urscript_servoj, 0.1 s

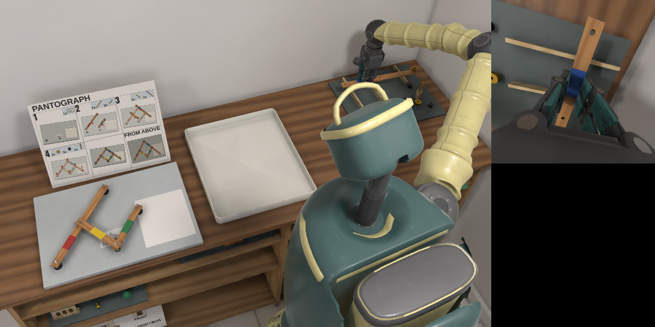R joints 123 52 28 80 -61 -61 -72, 800 -586 84, 1 0 -100, 99 -15 1, 21. Torso joints 590. Base. Camera -415 524 1497, 56 -27 -78, -43 -90 1
servoj([2.1387, 0.9112, 0.4898, 1.3882, -1.0715, -1.0663, -1.2574])
rq_move(207)
set_torso([0.590])
set_base([0.000, 0.000, 0.0000])

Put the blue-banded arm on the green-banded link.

servoj([2.1962, 0.8856, 0.4566, 1.4874, -1.0793, -1.0522, -1.0375])
rq_move(232)
set_torso([0.588])
set_base([0.000, 0.000, 0.0001])
